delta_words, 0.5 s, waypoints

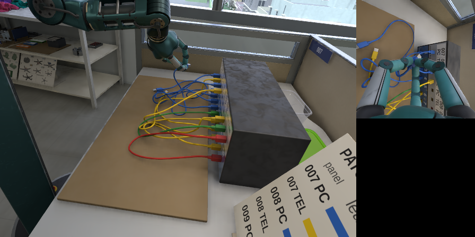R 38 283 755, 60 68 43, 78 -37 -51, 8, tips 0 -15 151, 5 3 151, -13 8 151. Base. Camera 442, 4 57 82, 100 -7 0

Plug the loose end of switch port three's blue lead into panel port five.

R right 20 down 3 near 93 cw 31 close 8t499509496i499500500m508490494 B500500500
